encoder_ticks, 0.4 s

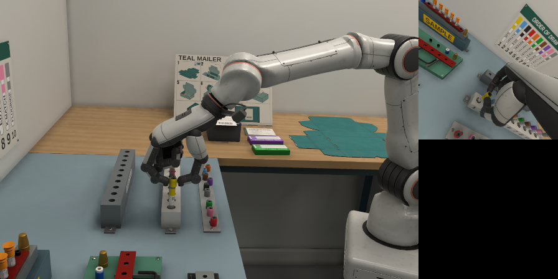R joints -37 13 90 -27 48 10, 600 394 98, 3 1 -100, 92 39 3, 6, tips 24 47 153, 26 84 156, 9 64 89, -14 60 80, -31 59 72. Torso joints 337. Camera 268 1184 514, 29 -90 -33, -95 -32 6
1622,2191,3067,1744,2589,2160,6,24,47,153,26,84,156,9,64,89,-14,60,80,-31,59,72,337

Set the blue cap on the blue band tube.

1641,2165,3050,1760,2631,2108,10,25,44,154,25,90,156,9,62,102,-14,58,89,-30,55,80,337
